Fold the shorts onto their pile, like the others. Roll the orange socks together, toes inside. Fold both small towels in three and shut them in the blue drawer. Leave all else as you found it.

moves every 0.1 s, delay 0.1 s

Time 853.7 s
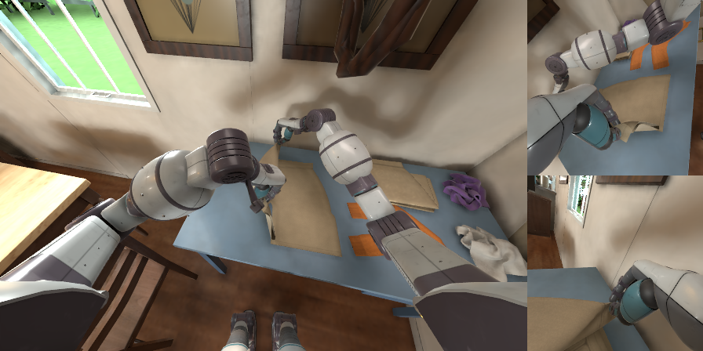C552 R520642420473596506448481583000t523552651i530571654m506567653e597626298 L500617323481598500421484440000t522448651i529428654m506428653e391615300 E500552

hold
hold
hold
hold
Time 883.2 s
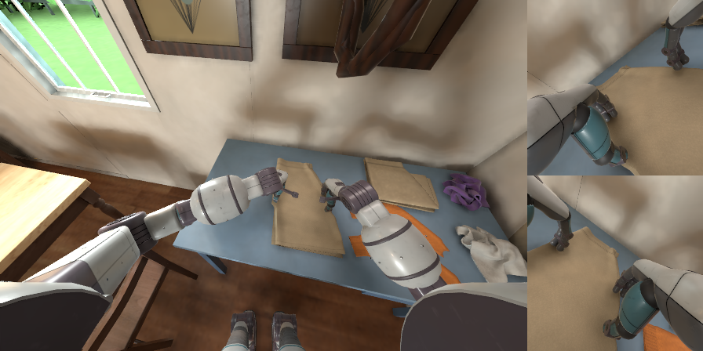C552 R571670353500600500511500599062t522518653i530600655m506601655e624636227 L519674366500600500470500405069t521487653i530398655m506397655e404626296 E500552

R493507507 L499500499500497500500
R495505504500502500500
R497503502
Rt500499500
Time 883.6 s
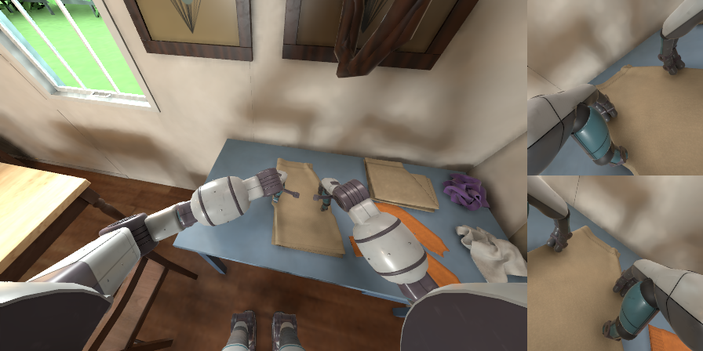C552 R568673355500600499515501599068t522514653i530602655m506603655e620639229 L518674366500600500473500404069t521487653i530398655m506397655e404627295 E500552

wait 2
R500502500 L500502500
R500505500 L500505500
R500508500 L500508499
R500509500 L500509499
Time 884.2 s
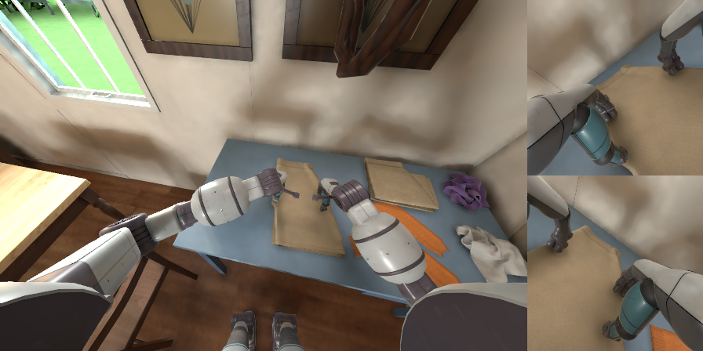C552 R568674355500600500515500599068t522514653i530602655m506603655e619640229 L518675366500600500473500404069t521487653i530398655m506397655e404628295 E500552

R501508500 L500509500
R501506499 L500507500
R500505499 L500506500
R500505500 Lt500499500
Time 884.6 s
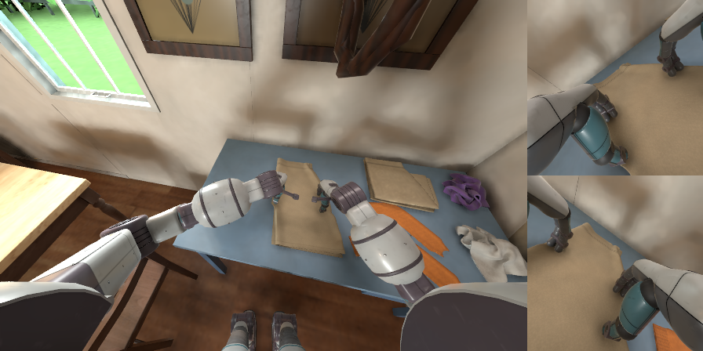C552 R568676356500600500515500599068t522514653i530602655m506603655e618640229 L519677366500600500473500404068t521487653i530398655m506398654e405628295 E500552

R500505500m500499500 L499505500
L499504500
R500504500
hold
R500503500t499500500
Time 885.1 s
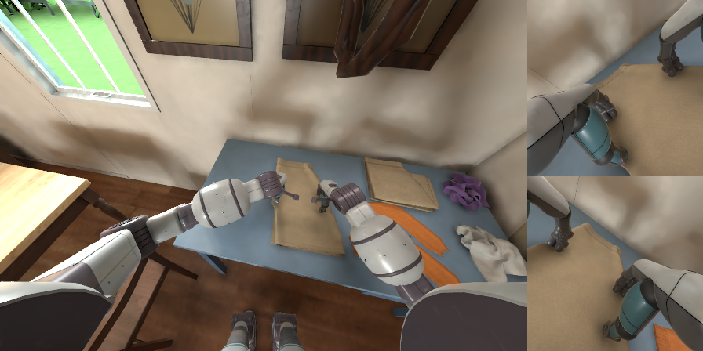C552 R568677356500600500515500599068t521514653i530602655m506603654e618640228 L519677366500600501473501404068t521487653i530398655m506398654e405628294 E500552

Rm500499500 L499503500
Li499500499
Lt500499501
Lm500500501
hold
Rm500498501
Rt500501500i500498500 Li501502501m500502501
Rt500504500i500497500m500499500 Li501501501m500501500
Rt501514499i500491500m500496500 Lt500490499i500507500m500504499
Rt501524497i500485499m500492499 Lt501480498i500513499m500507499
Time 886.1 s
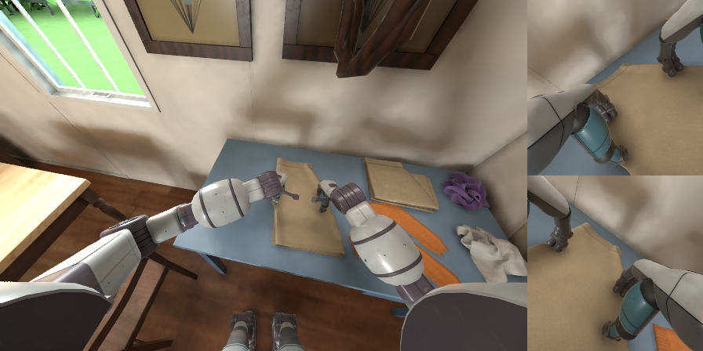C552 R568677356500600500515500599066t521515653i530601655m506602654e618640228 L519677366500600500473500404067t521486654i530399655m506398655e405628294 E500552

Rt502527496i500483498m500490499 Lt502472495i500518497m500510498
Rt501521496i500485498m500489499 Lt502475495i500517498m500512499
Rt501510498m500492499 L500504501t501486497m500510499
R500503500t500499500i500497499m500496500 Lt500498500i500504500m500507500
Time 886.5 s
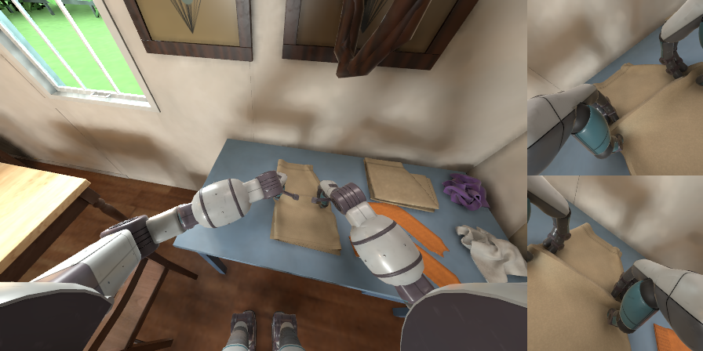C552 R568677355500600500515500599026t523542650i530584653m506591653e618640228 L519677366500600500472500404027t523460650i530417653m506409653e405628294 E500552

Rt499487503i500506501m500502501 Lt499504502m500505501
R500503499t498481504i500511502m500505502 L499504499t499505502i500499501
Rt499482503i500511502m500505502 Lt499505502
Rt499485501i500510501m500505501
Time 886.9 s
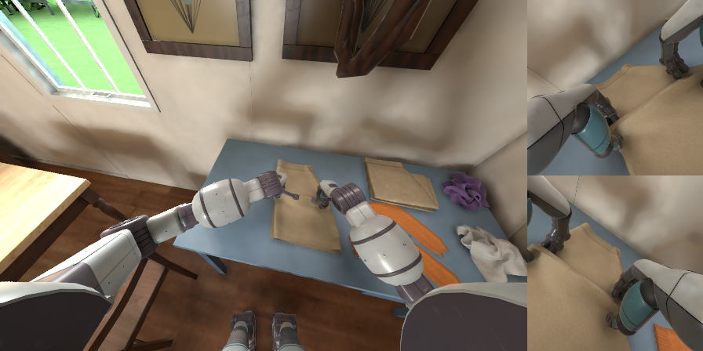C552 R568677356500600500515500599039t522530653i530588654m506591654e618640228 L519677366500600501472501404027t522463652i530418653m506414654e405628294 E500552

R501504500t499489500m500504501 L499505499t499503501m500503500
Rt499492500i500506500m500504501 Lt499503501i500499501
Rt500500501i500501500m500501501
Rt500506500i500499500 Lt500505501i500497501m500501500
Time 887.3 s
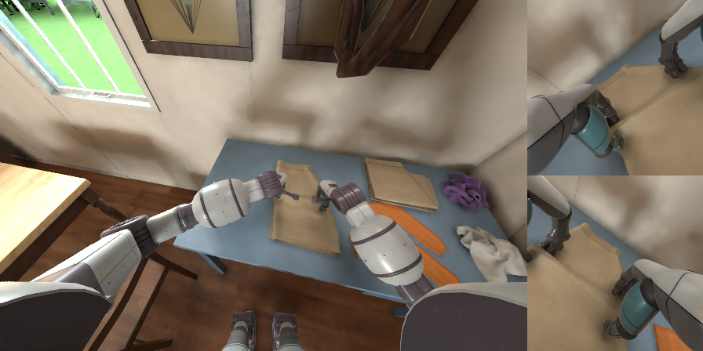C552 R568677356500600500515500599054t521519653i530593654m506593654e618640228 L519677366500600501472501404028t522465652i530418654m506414654e405629294 E500552

Rt501516498i500492499m500497500 Lt500507501i500494501m500497501
Rt502526495i500486498m500494499 Lt500509500i500491500m500495500
Rt502527494i500484497m500492498 L499504500t500509500i500491500m500495500
Rt501516497i500490498m500493499 Lt500509500i500492500m500495500
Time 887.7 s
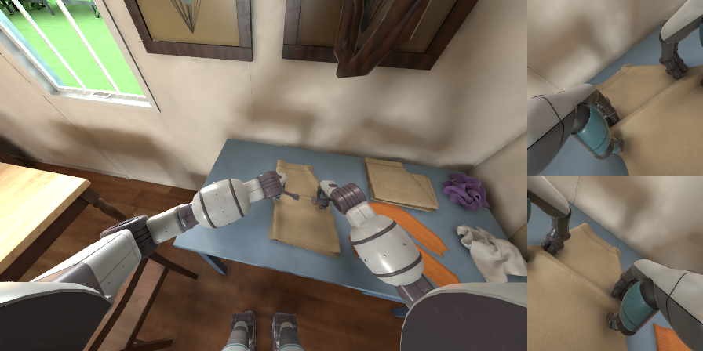C552 R568677356500600500515500599029t522537651i530584653m506589653e618640228 L519677366500600500472500404037t521470653i530414654m506412654e405628294 E500552

Rt500503500i500496500m500496500 Lt500507501i500494501m500496501
Rt499495502i500500501m500498501 Lt500506501i500495501
R500503500t499493502i500501501 Lm500497501
R500504499t499493502m500499501
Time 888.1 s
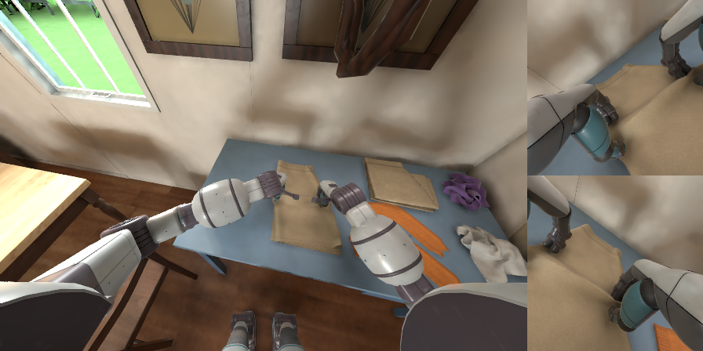C552 R568677356500600500515500599018t522543650i530579653m506584653e618640228 L519677366500600500472500404048t521476653i530408655m506409654e405628294 E500552

Rt499494502i500502501m500499501
Rt500495502i500503501 Lt500497500i500501500m500500501
R500505500 Lt501492499i500504499m500502500
Rt500496501i500502501 Lt501488499i500507499m500503500
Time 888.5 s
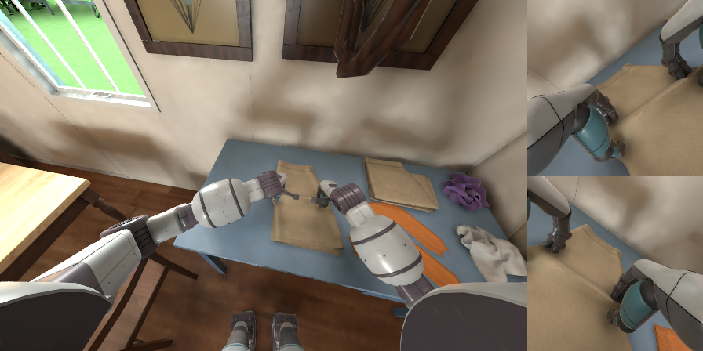C552 R568677356500600500515500599023t522538652i530580653m506584653e618640228 L519677366500600500472500404048t521476653i530408655m506408654e405628295 E500552

Ri500502501m500500501 L499505500t501486498i500509499m500504499
R500504499t500495501i500504501m500501501 Lt502480496i500513498m500507499
Rt500493501i500506501m500503501 Lt501482496i500512498m500508499
Rt500491501i500508501m500504501 Lt501491498i500507498
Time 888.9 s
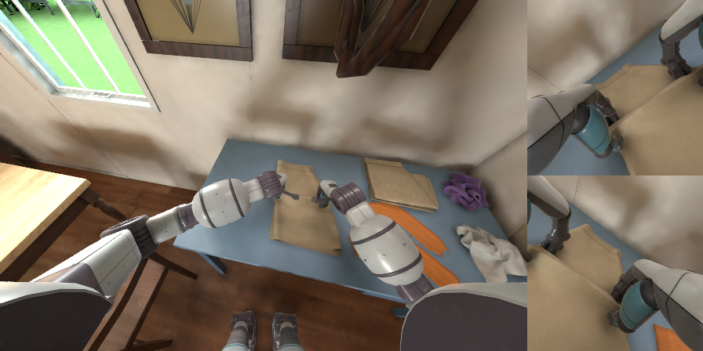C552 R568677356500600500515500599026t522536652i530581654m506584654e618640229 L519677366500600500472500404024t522460651i530419653m506413653e405628294 E500552

Rm500504501 Lt499500500i500502500
Rt499493501i500506501m500505501 Lt499504502i500499501m500502501
Rt499494501i500506501 L499504500t499506502i500498501m500501501
R501504500t499494501m500504501 Li500498501
Rt499500500i500501500m500500501 Lt500504501
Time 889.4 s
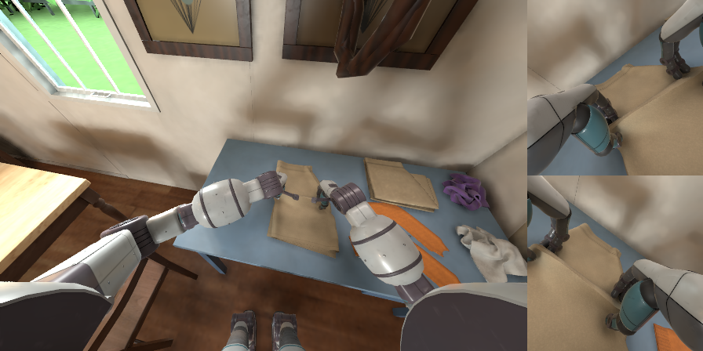C552 R568677356500600500515500599038t521529653i530587655m506587654e618640228 L519677366500600501472501404020t522460651i530422653m506417654e405629294 E500552

Rt500504499i500498499 Lt500504501i500497501
Rt501510498i500494499m500498500 L499505500t500506501i500495501m500499500
Rt501516497i500491498m500497499 Lt500508501i500494501m500498500
Rt501517496i500490498m500496498 Lt500508501i500494501m500497501
Rt501511497m500497499 Lt500508501i500494501
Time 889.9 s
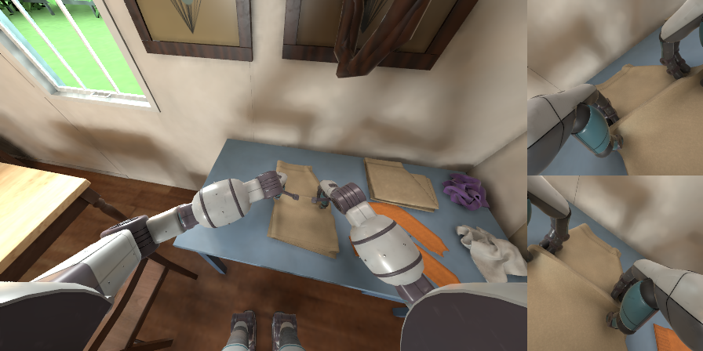C552 R568677356500600500515500599028t522536652i530583654m506586654e618640228 L519677366500600500472501404025t522464652i530419654m506417653e405629294 E500552

Rt501508498i500494499m500497500 L499504500t500502501i500498501m500500501
R500503500t501508498i499493499m500496500 Lt500499500m500499500
R500504500t500507499 Lt501490498i500505499m500502499
Rt500504499i500496499m500497500 Lt501482496i500510497m500505499
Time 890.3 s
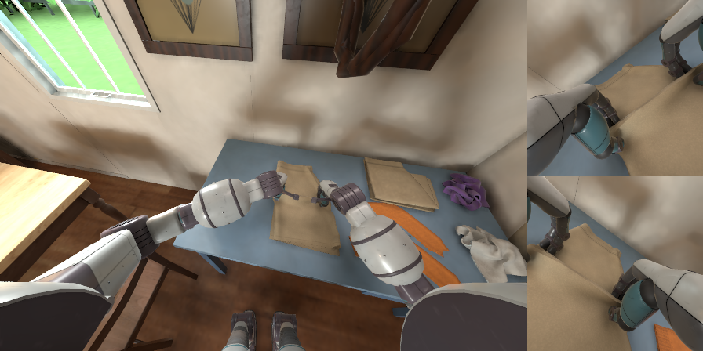C552 R568677356500600500514500599012t523546650i530576653m506582653e618640228 L519677366500600500472500404030t521467653i530417654m506416654e405629294 E500552

Rt499499501i500499500m500498501 Lt502482496i500511497m500506499
R501504499t499496502i500501501m500499501
Rt499497502 Lt501490497i500507498m500505499
R501505499t500499501i500499500m500499500 L499504499t500491497i500507498m500505499
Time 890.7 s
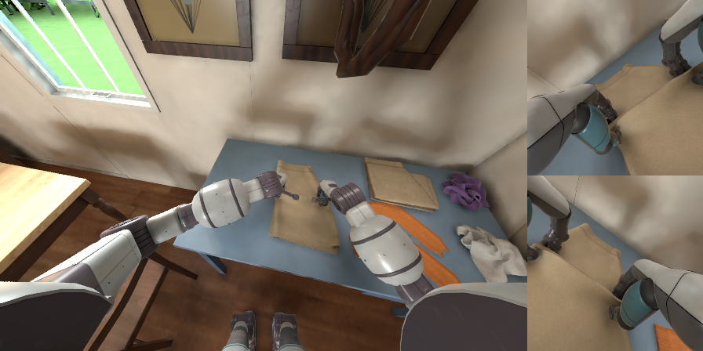C552 R568677356500600500514500599010t522547650i530575653m506580653e618640228 L519677366500600500472500404011t523453650i530425652m506420653e405629294 E500552

Rt500498501i500500501m500499501 Lt500492498i500506499
Rt500497501i500501501 L499505500t500495499m500503500
Rt499498501i500500501 Lt500493498i499507498m500504499
R500505499t500504499i500497499m500497500 Lt501488496i499510497m500506499
Rt501511497i500493498m500495499 Lt501485495i499511497
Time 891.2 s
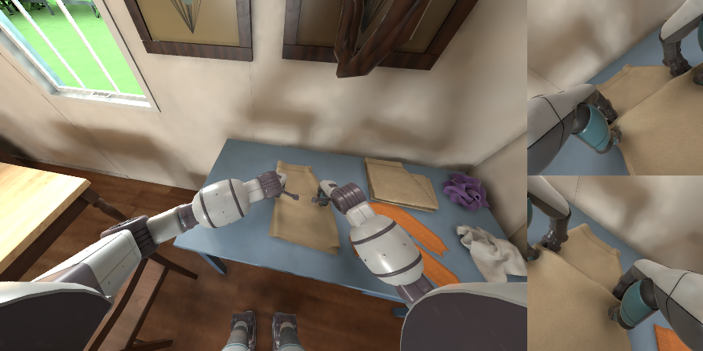C552 R568677356500600500514500599011t522545651i530574654m506579654e618640229 L519678366500600501473501404008t523453650i530426653m506422653e405629294 E500552

Rt502519493i500487495m500492497 L499504500t501483494i500512496m500507498
R501504499t502519493i500486495m500492497 Lt501483494i500513496m500507498
Rt502518493m500493498 Lt501483494m500507498
Lm500507498
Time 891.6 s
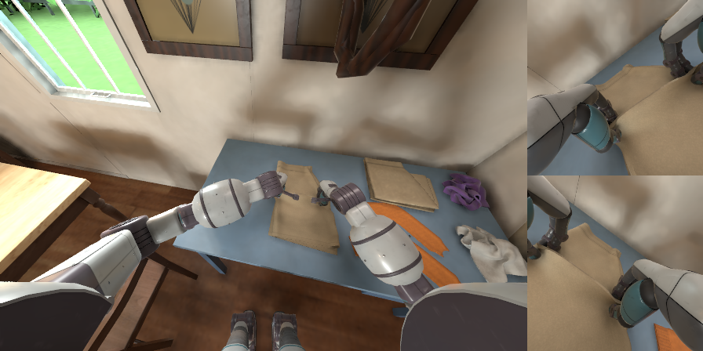C552 R568677356500600500514500599002t523550650i530572653m506573652e618640228 L519677366500600501472501404004t523451650i530427653m506424653e405629294 E500552

Rt501518493i499486495m500496499 Lt501482493i499514495m501508498
Rm500496499 Lt501481493i499515495
R500504500t501519493
R501505500i499485495m500495499 Lm500508497
Rt502519492 L499505499t502480492i500515494m500509497
R501504500t502520492i499484494 Li500516494
Rm501494498
hold
Ri500484494 Lt502479492
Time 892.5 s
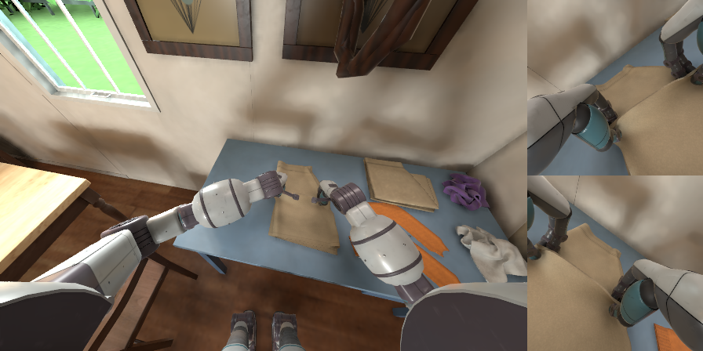C552 R568677356500600500514500599001t522550651i529572654m506571653e618640228 L519677366500600501472501404003t523451651i529428654m506426654e405629294 E500552

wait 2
R501501500t502521492 L498501499
R501496500 L498496499
R501489500 L499489500i500517494m501509496
R501482500i499483494 L500483501
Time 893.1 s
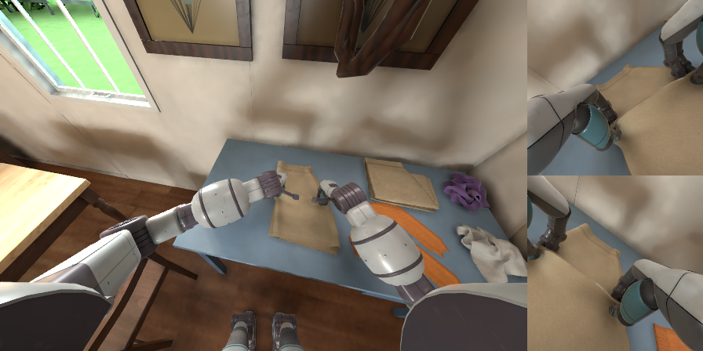C552 R568676355500600500515500599001t523551651i530572654m506571653e618640228 L519676365500600500473500404003t523450651i529428654m506426654e405628294 E500552

R501478500t502521491m500494497 L500478501t501479491
R500478500 L499477500m500509496
R500477500t502522491i500483493m500493497 L499477500t501478491e499491509
R500477500 L500477500
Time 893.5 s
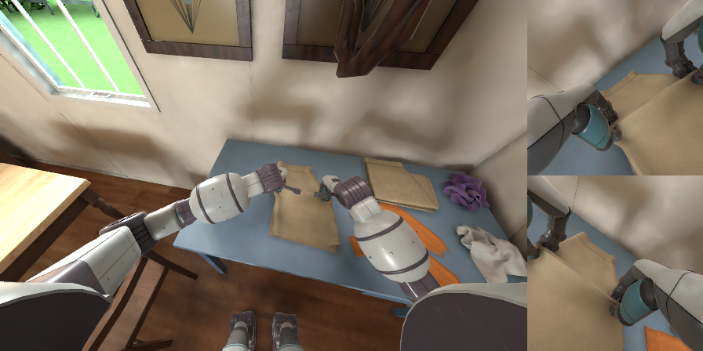C552 R568667355500600500515500599000t522550651i529571654m506571653e619639231 L518667366500600500473500404003t523450651i530429654m506427654e404627296 E500552

R501478500m500494498 L500478500
R501481499m500494498 L500481499i499517493
R500484499i499482493 L500484500
R500488499 L500488501
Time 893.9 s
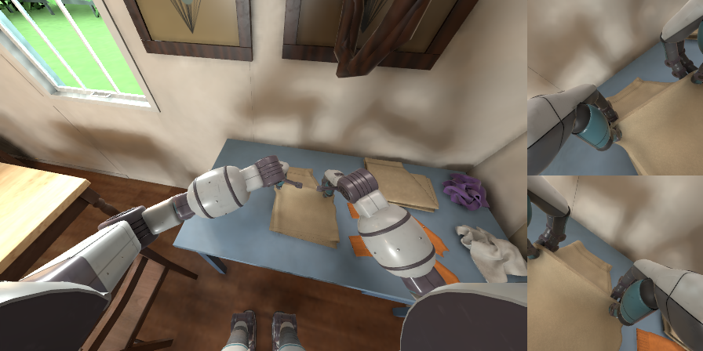C552 R568658355500600500515500599000t523550652i530571654m506570653e621638234 L518658366500600500473500404002t523450651i530429654m506427654e404624299 E500552

R500495500 L500495500
Rt502523491
hold
hold
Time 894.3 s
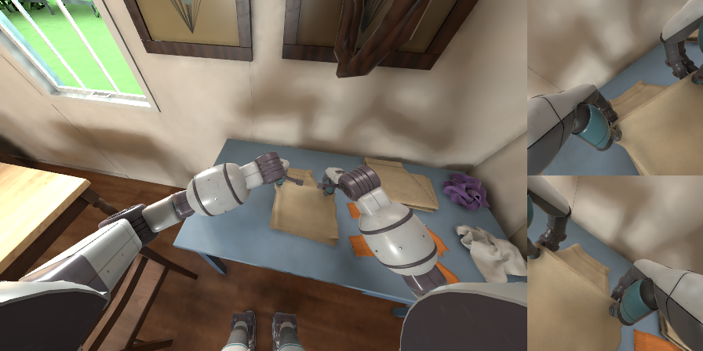C552 R568656355500600500515500599000t522551652i529571654m506569653e621638235 L519656366500600500473500404002t523450651i529429654m506427654e404623300 E500552

Ri500481493m501494497
Rt502523490
R501498499 L500498499
R501494499501500500500m500493497 L500494499
R500488499 L500488500501500500500
R500484499502500500500 L499484500
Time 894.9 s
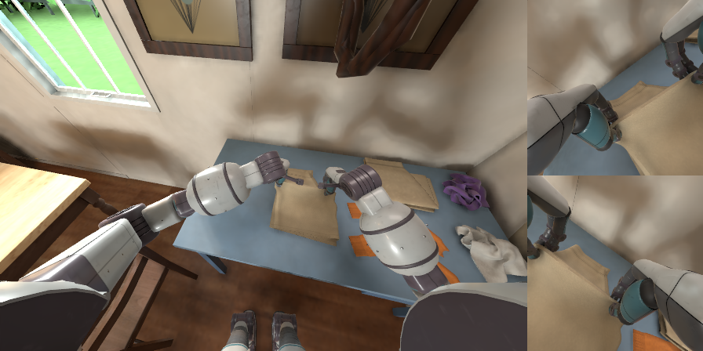C552 R568654355500600501515499599000t522551652i529571655m506569653e621638235 L519654366500600500473500404002t523450651i529429654m506427654e405623301 E500552

R500480500 L499480500502500500500e498493507
R500477500502499499500 L500477500502500499500e498492508
R500475500502499499500t502524490 L500475500502500499500
R500475499502500499500 L500475499502500499500
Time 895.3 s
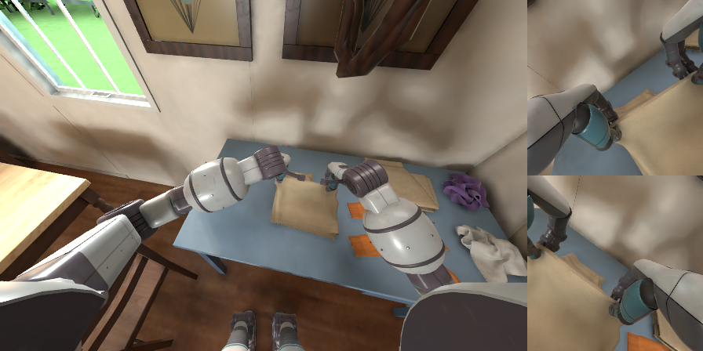C552 R568646355501600503514496599000t522550652i529571655m505568653e622637237 L519646366501600503473503404002t523450651i529429654m506427654e404621303 E500552

R500476499502500500500 L500475499502500500500
R500475499502500500500 L500475500502500500500
R500475499502500500500 L500475500502500500500
R500475500502500500500e505494511 L500476499502500499500
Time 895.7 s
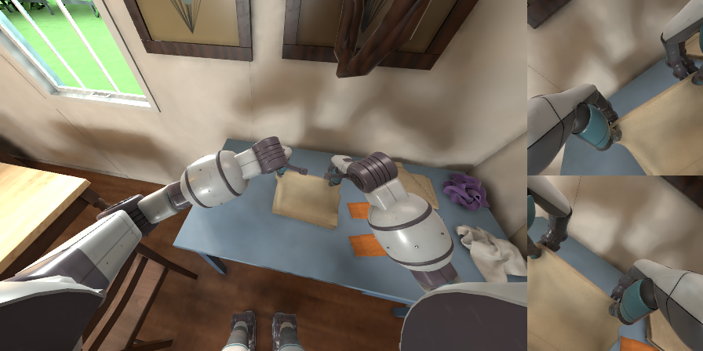C552 R568636355501600507514493599000t522551652i529571655m505568653e623636241 L519636366502600506472506404002t523450651i529429654m506427654e404619306 E500552

R500475500502500499500 L500476499502500499500
R500474500503500499500 L500474500502500499500
R500476499 L500475500502500500500e502491511
R500475499502500500500 L500475500502500500500e502490512
